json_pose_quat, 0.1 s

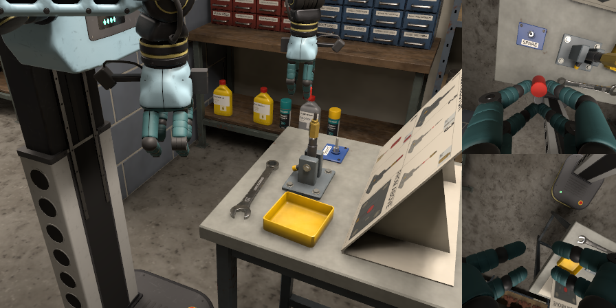R 374 -244 263, 0 -2 -100, -44 90 -1, 29, tips 19 -23 109, 19 23 109, -19 23 109, -19 -23 109. L 405 259 176, 1 -1 -100, 18 -98 1, 14, tips 19 15 131, 19 -16 131, -19 -7 129, -19 4 129. Base. Camera 682 -688 575, -38 77 -51, 90 43 -1
{"right": {"position": [0.374, -0.244, 0.263], "rotation": [0.003, 0.225, -0.974, 0.007], "gripper": 0.029, "thumb": [0.019, -0.023, 0.109], "index": [0.019, 0.023, 0.109], "middle": [-0.019, 0.023, 0.109], "ring": [-0.019, -0.023, 0.109]}, "left": {"position": [0.405, 0.259, 0.176], "rotation": [0.003, 0.996, 0.091, 0.003], "gripper": 0.014, "thumb": [0.019, 0.015, 0.131], "index": [0.019, -0.016, 0.131], "middle": [-0.019, -0.007, 0.129], "ring": [-0.019, 0.004, 0.129]}, "base": [0.000, 0.000, 0.000]}

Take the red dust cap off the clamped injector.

{"right": {"position": [0.371, -0.181, 0.242], "rotation": [0.000, 0.305, -0.952, 0.000], "thumb": [0.019, -0.022, 0.109], "index": [0.019, 0.023, 0.110], "middle": [-0.019, 0.023, 0.110], "ring": [-0.019, -0.023, 0.110]}, "left": {"position": [0.385, 0.302, 0.121], "rotation": [0.000, 0.996, 0.092, 0.002], "gripper": 0.000, "thumb": [0.019, 0.004, 0.127], "index": [0.019, 0.003, 0.123], "middle": [-0.019, 0.005, 0.123], "ring": [-0.019, -0.008, 0.122]}}
